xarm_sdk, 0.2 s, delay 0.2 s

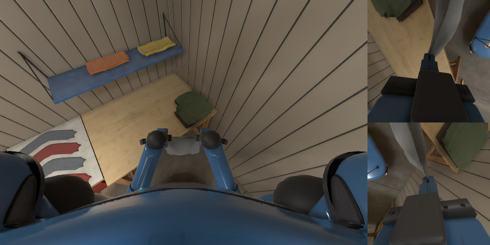R 407 -109 210, 47 0 -88, 88 0 47, 4. L 406 106 210, 47 0 -89, -89 0 -47, 3. Base. Head 0 58. Camera 102 -2 858, 53 0 -85, 0 -100 0
right.set_servo_cartesian([406.6, -109.0, 209.6, 152.2, 0.1, 89.8])
right.set_gripper_position(39)
left.set_servo_cartesian([406.4, 106.1, 209.9, -152.3, 0.2, -89.9])
left.set_gripper_position(25)
base.move(0.0, 0.0, 0.0)
head.move(0.0, 58.0)

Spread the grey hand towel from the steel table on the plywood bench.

right.set_servo_cartesian([404.6, -107.7, 210.7, 152.1, 0.3, 90.0])
right.set_gripper_position(12)
left.set_servo_cartesian([404.6, 107.4, 210.6, -152.1, 0.0, -89.8])
left.set_gripper_position(9)
base.move(9.1, -7.0, 2.3)
